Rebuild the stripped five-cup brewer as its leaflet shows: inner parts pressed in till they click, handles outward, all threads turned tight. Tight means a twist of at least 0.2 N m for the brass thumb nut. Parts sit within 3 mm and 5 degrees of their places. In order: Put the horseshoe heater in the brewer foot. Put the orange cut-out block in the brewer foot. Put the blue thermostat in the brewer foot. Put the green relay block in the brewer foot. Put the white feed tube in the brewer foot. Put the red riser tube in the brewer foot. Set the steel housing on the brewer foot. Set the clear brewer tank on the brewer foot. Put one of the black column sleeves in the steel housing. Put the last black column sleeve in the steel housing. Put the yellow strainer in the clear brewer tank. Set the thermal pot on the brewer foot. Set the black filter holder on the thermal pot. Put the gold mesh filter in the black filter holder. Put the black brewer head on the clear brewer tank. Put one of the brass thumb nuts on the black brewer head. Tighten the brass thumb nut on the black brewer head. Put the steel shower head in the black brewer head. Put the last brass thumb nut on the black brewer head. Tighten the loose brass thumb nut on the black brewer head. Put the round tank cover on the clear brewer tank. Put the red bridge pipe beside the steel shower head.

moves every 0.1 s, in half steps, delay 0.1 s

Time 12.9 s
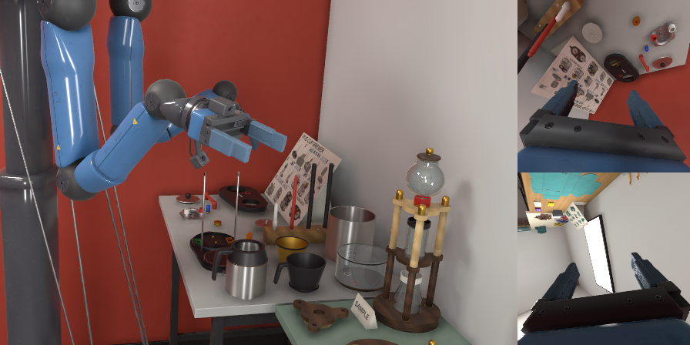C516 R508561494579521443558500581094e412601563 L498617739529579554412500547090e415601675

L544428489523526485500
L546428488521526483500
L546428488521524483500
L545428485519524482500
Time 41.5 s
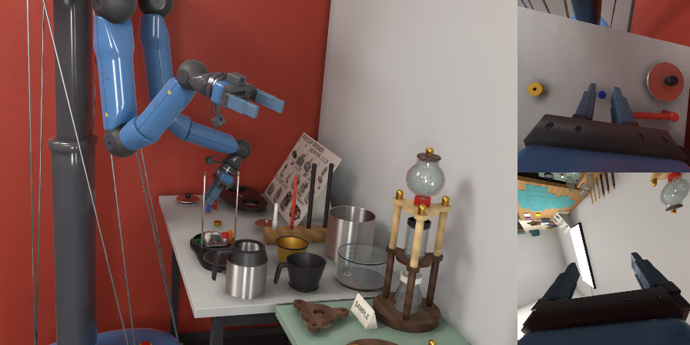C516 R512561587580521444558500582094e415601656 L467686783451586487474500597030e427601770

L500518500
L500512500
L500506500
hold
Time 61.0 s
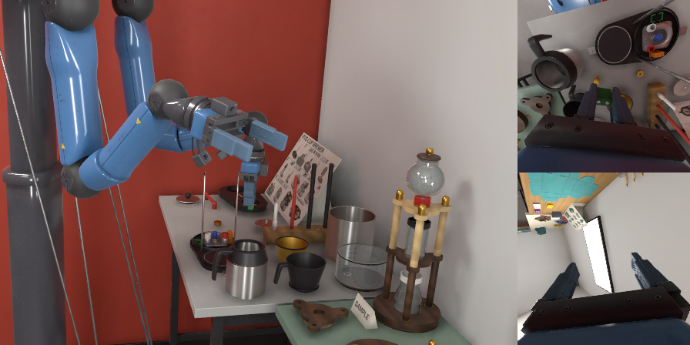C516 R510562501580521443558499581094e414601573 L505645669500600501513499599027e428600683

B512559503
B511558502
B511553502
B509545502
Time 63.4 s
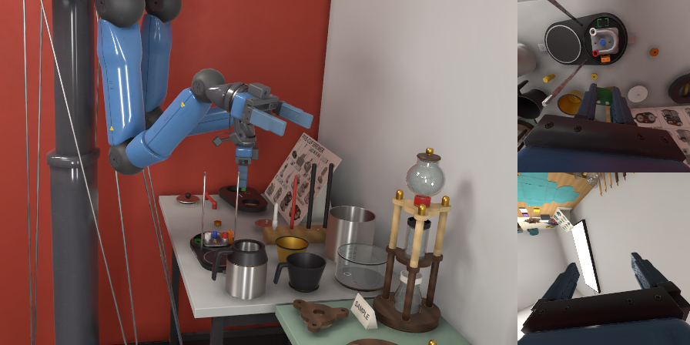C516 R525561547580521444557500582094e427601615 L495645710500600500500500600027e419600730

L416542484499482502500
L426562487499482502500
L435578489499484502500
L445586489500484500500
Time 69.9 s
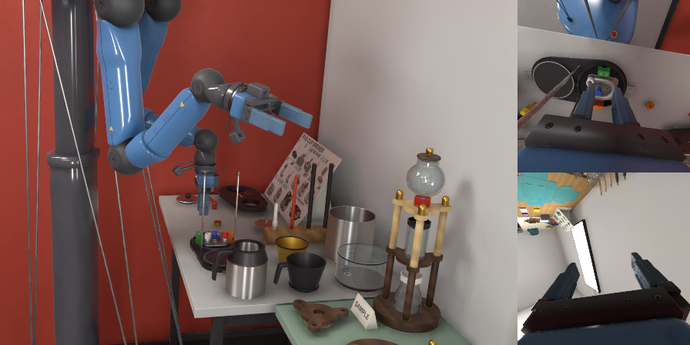C516 R524561547580521444557500582094e427601615 L470667706499600500480500598027e401595743

L600484529500522500500
L604488530501524498500
L605488533501526498500
L603488531501526498500
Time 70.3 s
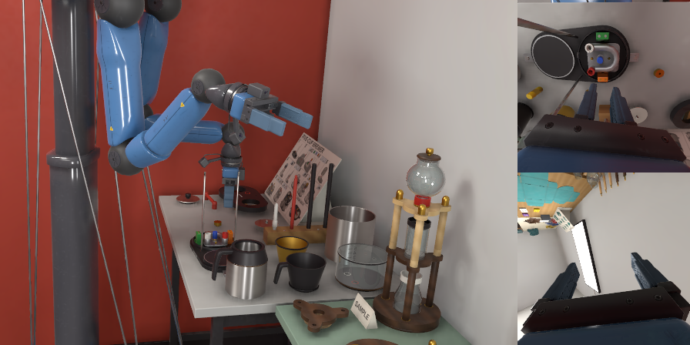C516 R525562547580521444557500582094e427601615 L491663712499600500496500600027e414599731

L603488531500524500500
L601488530500524500500
L591488527501522498500
L579490523501518498500
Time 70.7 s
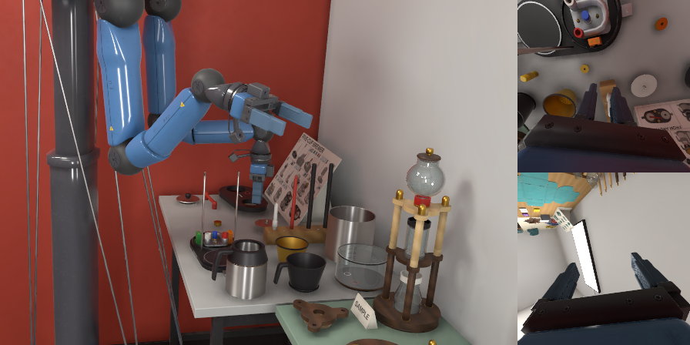C516 R524561547580521444557500582094e427601615 L511660718499600499513501599027e435601727

L556494517501514498500
L532496511501508498500
L515496504
hold
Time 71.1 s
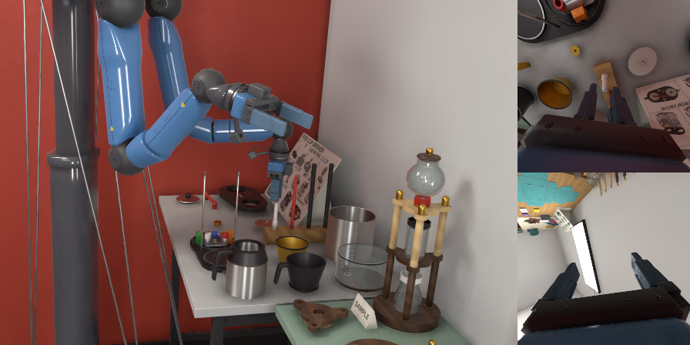C516 R525562547580521444557500582094e427601615 L527659723500600500526500597027e447599726

L497500500500500500500
hold
hold
L500506500
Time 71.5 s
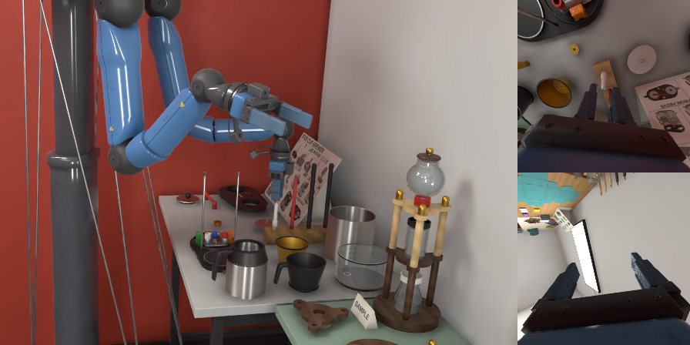C516 R524561547580521444557500582094e427601615 L527658723500600500526500597027e448599726

L500512500
L499522502
L499530502
L497534500
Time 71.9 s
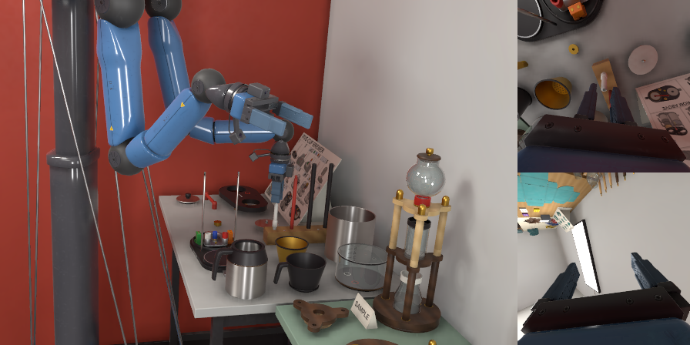C516 R525561547580521444557500582094e427601615 L528660723500600500526500597027e448599726

L500532500
L500524500
L500516500
hold
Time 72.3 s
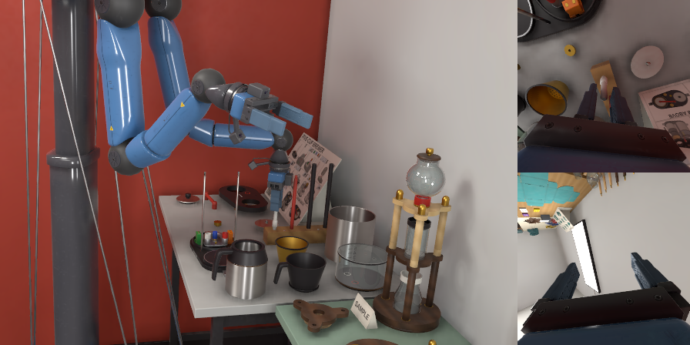C516 R525561547580521444557500582094e427601615 L527668723500600500526500597027e448599726

hold
L500498500500500500473
hold
hold
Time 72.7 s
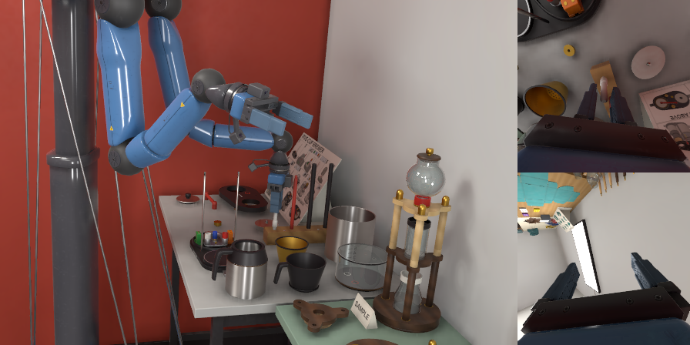C516 R525561547580521444557500582094e427601615 L527669723500600500526500597027e448599726

hold
hold
hold
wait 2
L500490500
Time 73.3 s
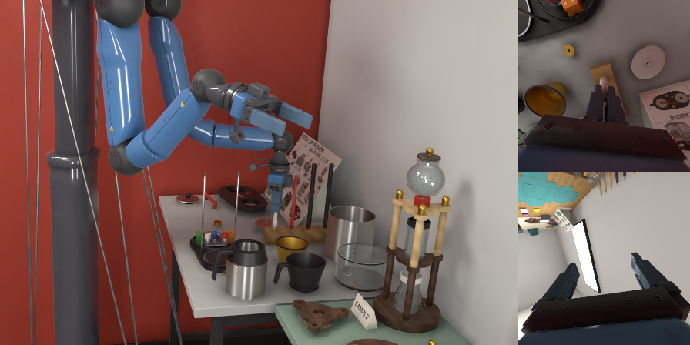C516 R525561547580521444557500582094e427601615 L527669723500600500526500597010e448599726

L500478500
L499462502
L497446500
L491434495500498500500
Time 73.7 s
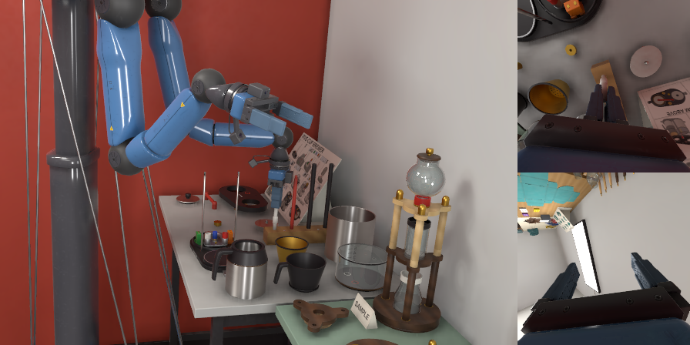C516 R525561547580521444557500582094e427601615 L527664723500600500526500597010e448599726

L482432491500492500500
L464440484500484500500
L446452475499478502500
L428468468499472502500
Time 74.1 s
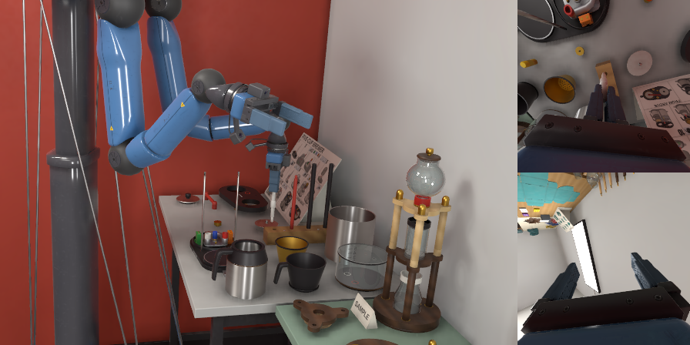C516 R525561547580521444557500582094e427601615 L523650721500600500520500598010e443600726

L416480464502466501500
L412488460502464501500
L410494459499464502500
L409502460499462502500
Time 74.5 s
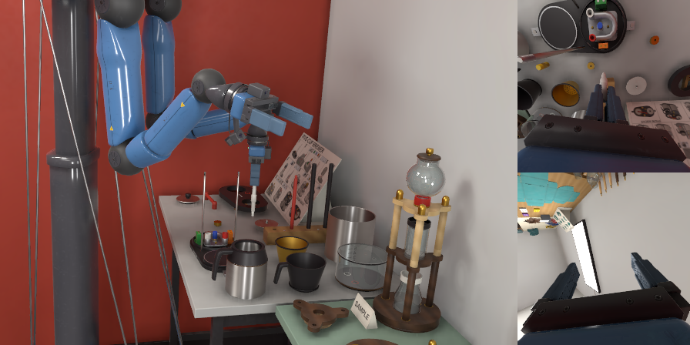C516 R525561547580521444557500582094e427601615 L506645713500600501496499600010e429601728

L410510461500462500500
L413520461500464500500
L418526462499466502500
L433528469499472502500
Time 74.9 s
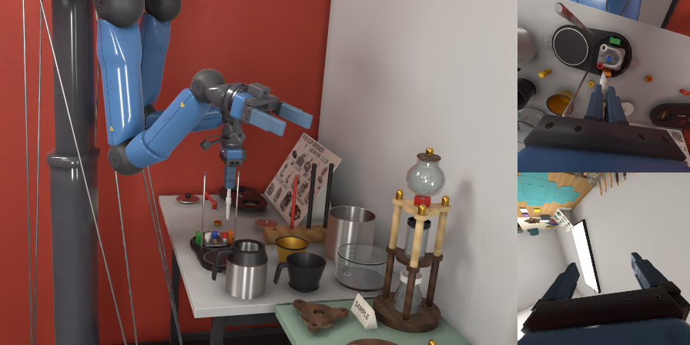C516 R525561547580521444557500582094e427601615 L486647705500600501468499595010e413599734

L449528477497478500500
L468522485497486500500
L485514493500492500500
L494508498
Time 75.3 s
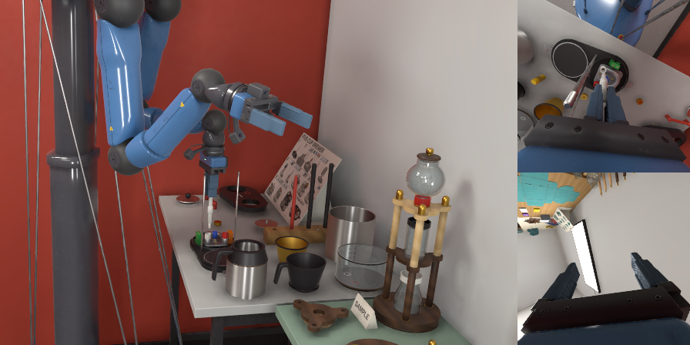C516 R524561547580521444557500582094e427601615 L475652700499600500453499588010e407597742

hold
hold
hold
L501502498
L501506498
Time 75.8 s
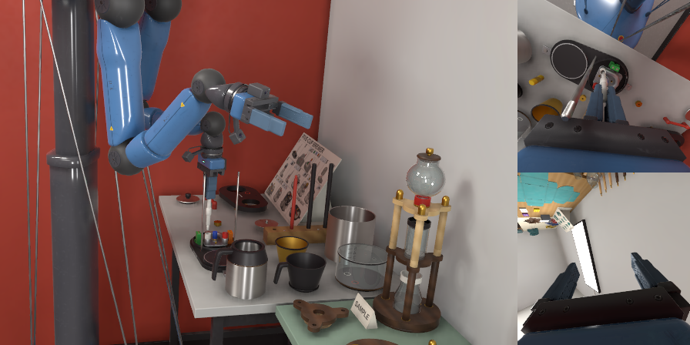C516 R525561547580521444557500582094e427601615 L474653699499600501451499587010e407597742

L501510496
L501514496
L501518498
L500520500
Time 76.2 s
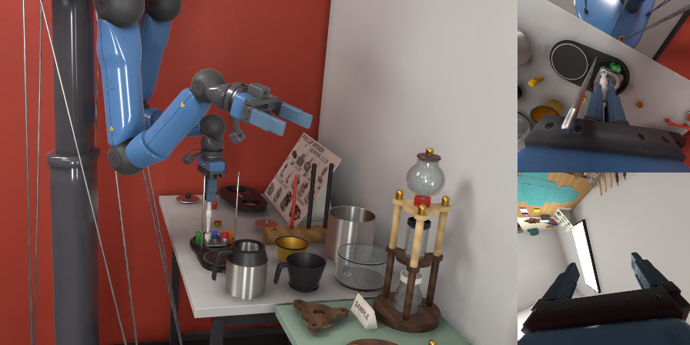C516 R525561547580521444557500582094e427601615 L474656699499600501451499587010e407597742

L500518500
L500516500
L500512500
L500508500
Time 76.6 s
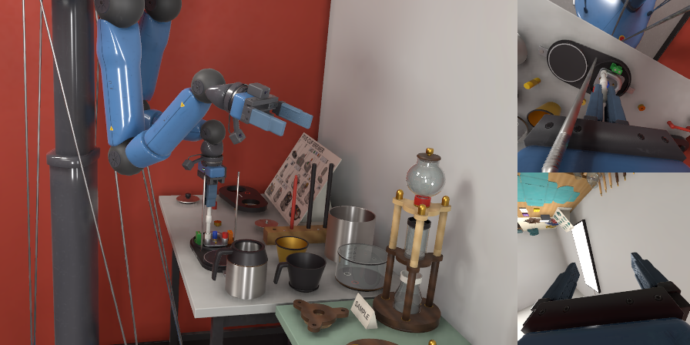C516 R525561547580521444557500582094e427601615 L474660699499600501451499587010e408597742

hold
hold
L499508502
hold
L499510502
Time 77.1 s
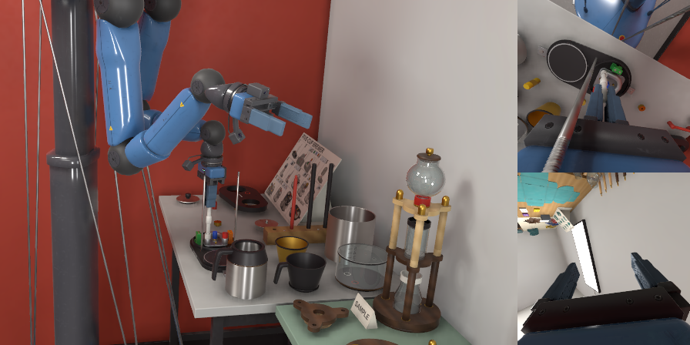C516 R524561547580521444557500582094e427601615 L474660699499600501451499587010e408597742

L500512500
L500518500
L499524502
L499530502
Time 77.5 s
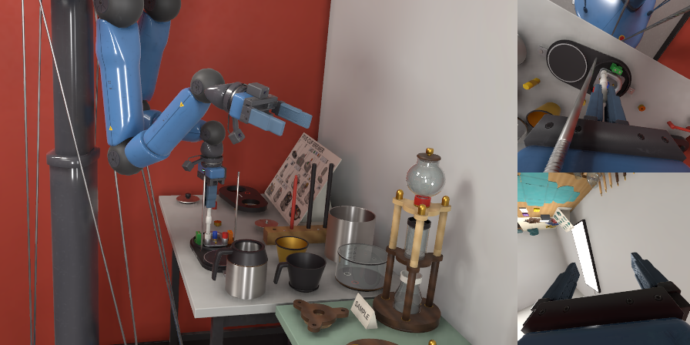C516 R524561547580521444557500582094e427601615 L474660698499600501451499587010e408597742

L499536502
L499538502
hold
hold
hold
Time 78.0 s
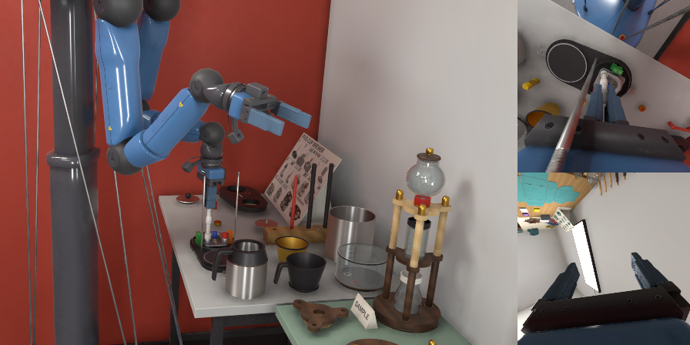C516 R524561547580521444557500582094e427601615 L474661698500600501451499587010e408597742

L499518502
L499504502497502500510
L499500502499502502509
L500500500499500502500
hold
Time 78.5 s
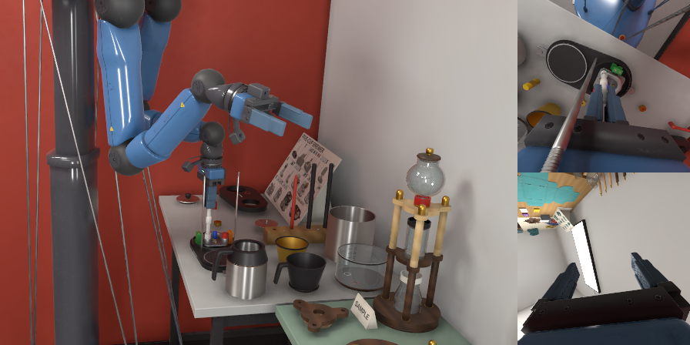C516 R525562547580521444557500582094e428601615 L474661699500600501451499587010e408597742

hold
hold
hold
hold
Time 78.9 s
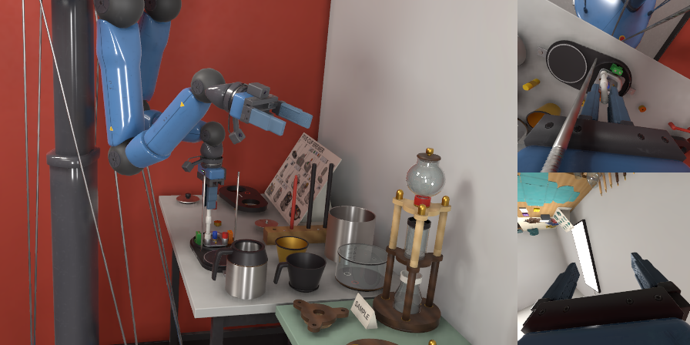C516 R524561547580521444557500582094e428601615 L474661698499600500451499587019e408597742

hold
hold
L499500502
L500502503
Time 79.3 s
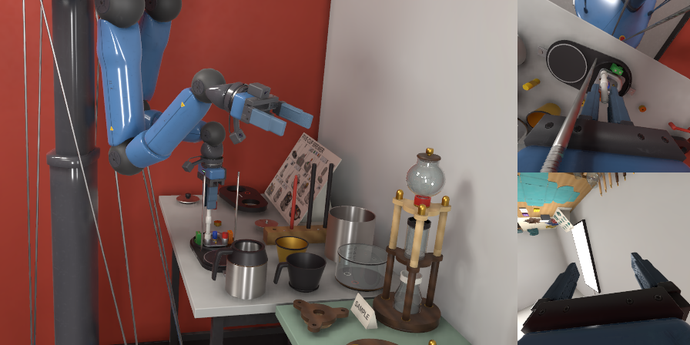C516 R525561547580521444557500582094e427601615 L474661699499600500451499587019e408597742

hold
L500500500
hold
L500498500
L500490500
L500480500
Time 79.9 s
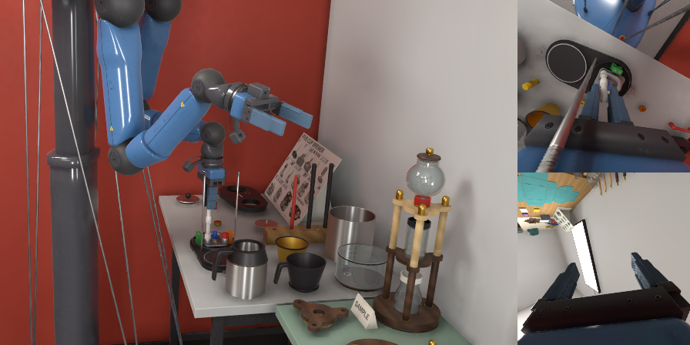C516 R525561547580521444557500582094e427601615 L474661699499600500451499587019e407597742

L503464503
L509450505500502500500
L527446511501506498500
L546448519504510495508
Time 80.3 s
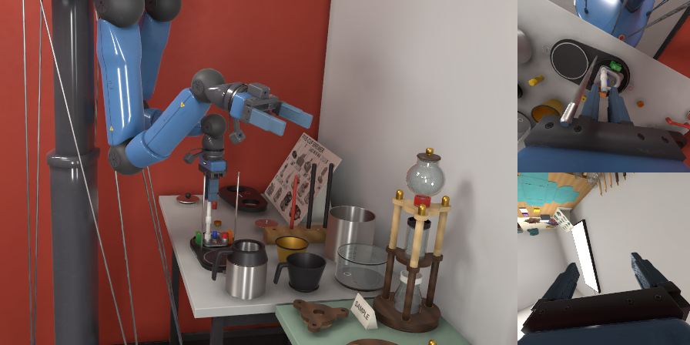C516 R524561547580521444557500582094e427601615 L475653699499600500452500588019e407597741

L568458527503514493500
L583472534505518491500
L592478538505520491500
L594480539505520491500
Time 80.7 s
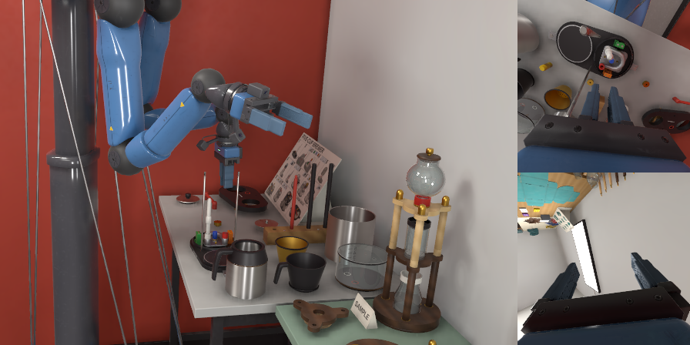C516 R524561547580521444557500582094e427601615 L489644705505600502461500592019e414599734

L596482541503520490500
L594482539504520488500
L595480538504520488500
L595480538502520488500
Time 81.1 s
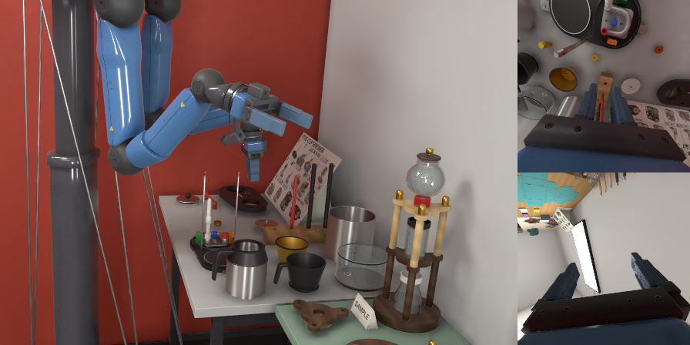C516 R525561547580521444557500582094e427601615 L510640714512599503476500597027e427601728

L595480538502520488500
L594480537502520488500
L583482534500518490500
L570486528502514491500
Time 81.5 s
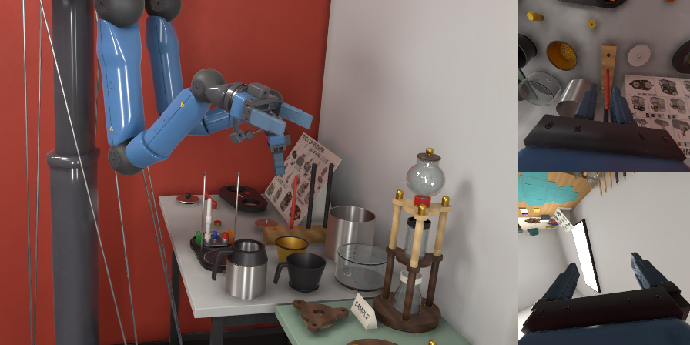C516 R525561547580521444557500582094e427601615 L528636721520598502489500599027e442600726

L551488520501510493500
L531492512501506496500
L513496506
hold
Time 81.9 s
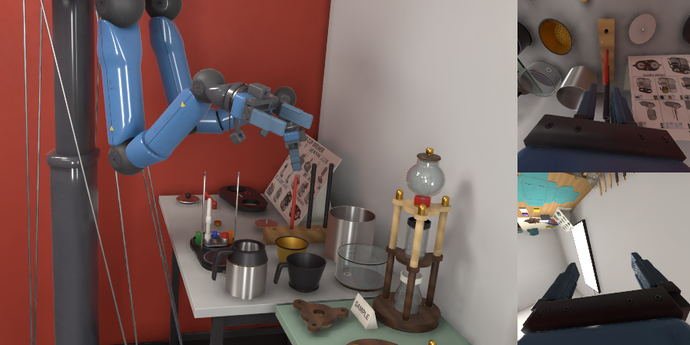C516 R525561547580521444557500582094e427601615 L543633727525597500500500600027e451599727

hold
hold
hold
L500504500
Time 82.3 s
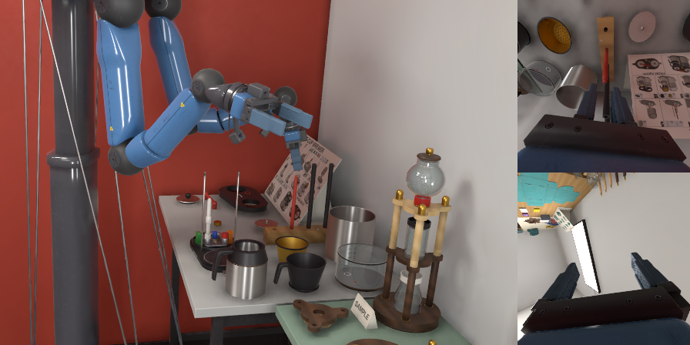C516 R525561547580521444557500582094e427601615 L543633727525597500500500600027e451598727

L500512500498502499500
L497520500
L497526500
L500532500
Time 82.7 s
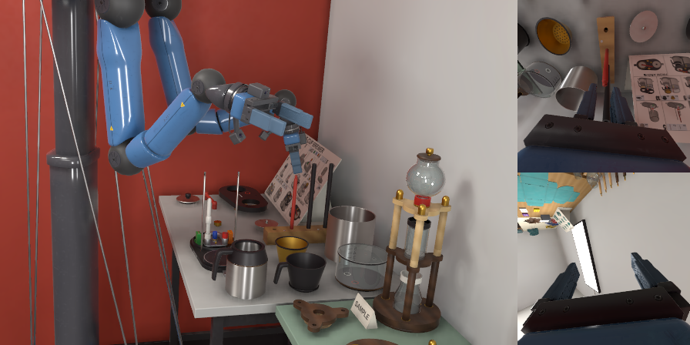C516 R525561547580521444557500582094e427601615 L543635727526597500501500600027e450599727

L500532500
L500532500
L500528500
L500520500
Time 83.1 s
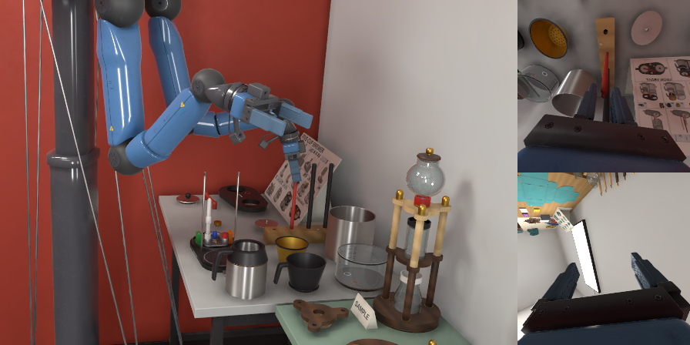C516 R525561547580521444557500582094e427601615 L543644727526597500501500600027e449599727

L500512500
L499508502
hold
hold
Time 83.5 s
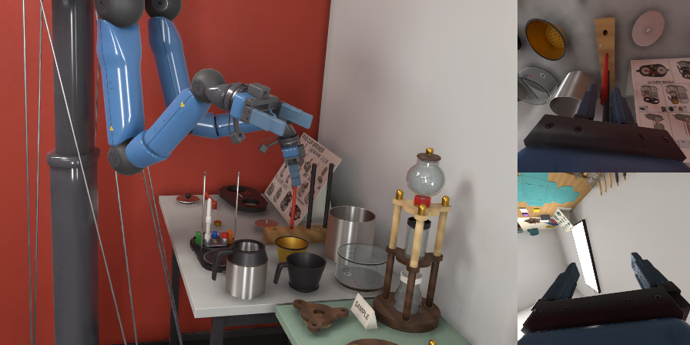C516 R525561547580521444557500582094e427601615 L543646727526597500501500600027e448599727

L500498500500500500473
hold
hold
hold
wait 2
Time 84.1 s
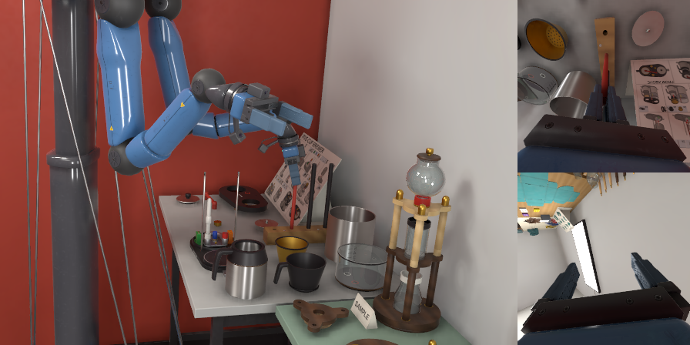C516 R525561547580521444557500582094e427601615 L543646727526597500501500600011e448599727

hold
hold
L498490499
L498478499
L500464500
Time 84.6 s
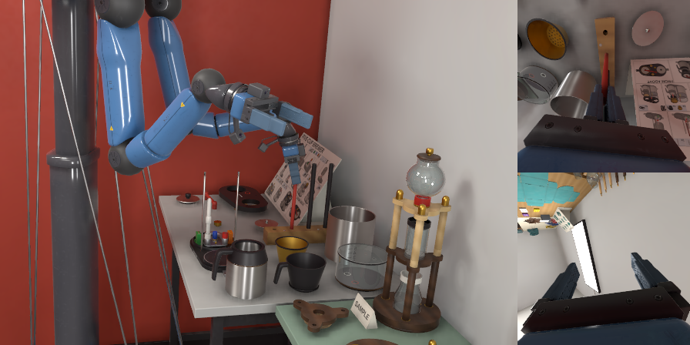C516 R525561547580521444557500582094e427601615 L543645727526597500501500600010e448599727

L500448500
L494438498
L485438493
L467450484
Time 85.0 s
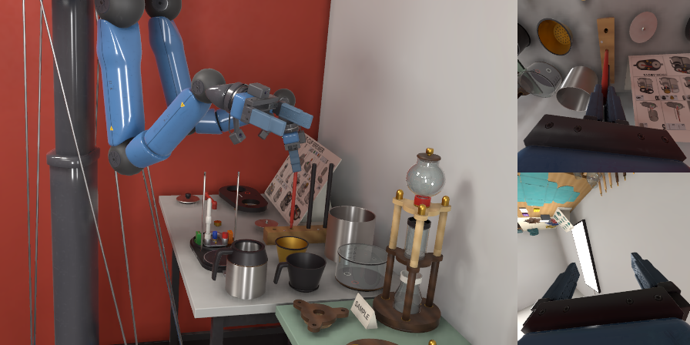C516 R525561547580521444557500582094e427601615 L542635727526597499501500600010e450599727

L448466476
L428484468
L415496462
L407502459
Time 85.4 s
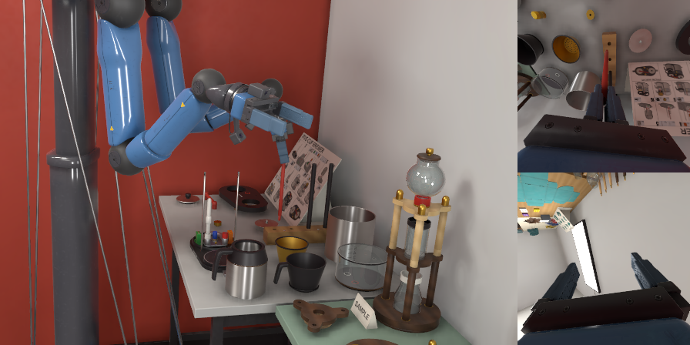C516 R525562547580521444557500582094e427601615 L529627721526597500501500600010e442600726

L407504459
L410504459
L410504459
L410504459
